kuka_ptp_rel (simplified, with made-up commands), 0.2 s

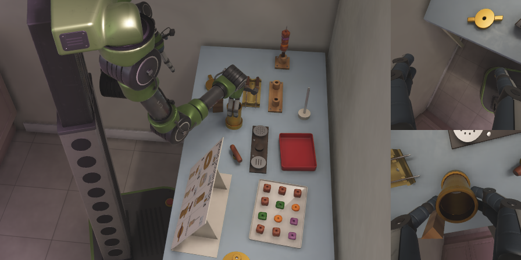R joints -40 13 74 -160 53 -32, 453 135 849, -3 -3 -100, -41 -91 4, 47, tips 0 -33 145, 12 31 146, -12 33 146. L joints 70 -33 133 29 -113 22, 229 384 965, 38 30 -88, 8 -95 -29, 126, tips 0 75 145, 12 -74 147, -12 -74 147. Torso joints 750. Base. Camera 89 -1247 2409, 9 64 -76, 98 -18 -3

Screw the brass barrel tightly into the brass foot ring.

R: PTP_REL {A1 2.05, A2 2.58, A3 -3.40, A4 11.00, A5 10.27, A6 -24.12}
R: GRIP(32.4)
L: PTP_REL {A1 0.15, A2 -0.09, A3 0.03, A4 -0.02, A5 0.00, A6 -0.18}
